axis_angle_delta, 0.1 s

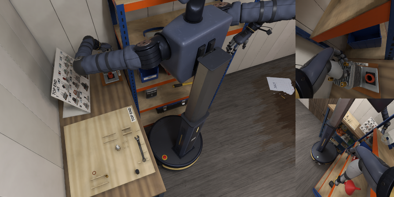R 17 -466 242, 0 0 -100, 13 99 0, 96, tips 15 -12 123, 21 106 124, 4 106 125, -13 107 122, -28 104 102. L 560 232 190, -1 1 -100, -30 95 1, 30, tips 15 -25 124, 24 -69 125, 6 -69 126, -10 -41 65, -21 -39 59. Base. Camera -430 560 1135, 47 -30 -83, -59 -81 -4

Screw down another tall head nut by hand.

right position: 0.0 0.0 0.0; thumb: 0.0 0.0 0.0; index: 0.0 0.0 0.0; middle: 0.0 0.0 0.0; ring: 0.0 0.0 0.0
left position: 0.0 0.0 0.0; rotation: 0.00 -0.04 1.00 18.5; gripper: 3.0; thumb: 0.0 0.0 0.0; index: 0.0 0.0 0.0; middle: 0.0 0.0 0.0; ring: 0.0 0.1 0.1; little: 0.0 0.0 0.0
base: 0.0 0.0 0.0
